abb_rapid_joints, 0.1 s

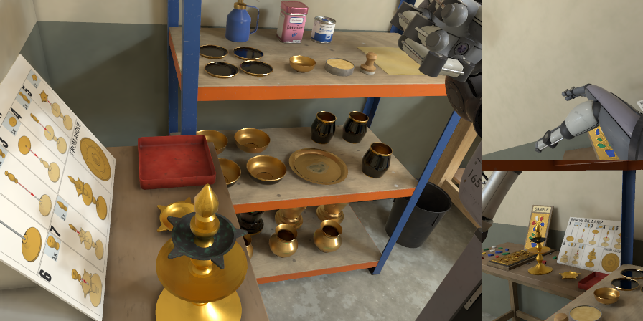R joints 151 24 66 128 6 44 35, 371 194 511, 6 100 -1, 96 -5 28, 81, tips 13 -11 103, 20 89 104, 5 90 105, -9 34 56. Torso joints 768. Base. Camera 549 392 578, -12 -79 -60, -99 7 10
MoveAbsJ [150.7,23.7,66.4,127.8,6.0,43.9,34.6], vmax, fine, tool0;
g_MoveTo 80.6;
Set_thumb [12.6,-10.6,103.2];
Set_index [19.7,89.0,104.3];
Set_middle [5.4,89.6,105.3];
Set_ring [-8.6,33.5,55.8];
Set_torso [767.5];
Set_base [0.0,0.0,0.0];

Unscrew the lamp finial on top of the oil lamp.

MoveAbsJ [148.6,27.4,64.9,126.8,-16.6,27.9,39.3], vmax, fine, tool0;
Set_thumb [12.5,-10.3,103.3];
Set_index [19.3,89.0,104.3];
Set_ring [-8.6,33.6,56.2];
Set_base [0.1,-0.1,0.0];
